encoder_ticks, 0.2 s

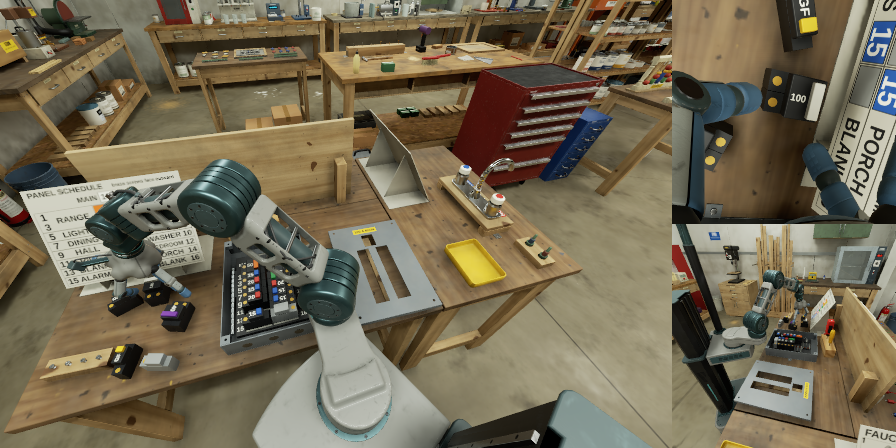R joints 26 -62 32 86 1 41 92, 640 237 140, 29 20 -94, 55 -83 -1, 52, tips 0 -35 158, 124 0 138, 0 35 157, -124 0 138. Torso joints 575. Base. Head -43 46. Camera -1 107 749, 51 -48 -72, -68 -73 0
2340,1346,2415,3029,2056,2517,3096,52,0,-35,158,124,0,138,0,35,157,-124,0,138,575,0,0,2048,1559,2569

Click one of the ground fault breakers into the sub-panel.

2224,1395,2476,2939,2199,2540,3248,52,0,-36,158,125,0,138,0,36,158,-124,0,138,575,0,0,2048,1560,2569
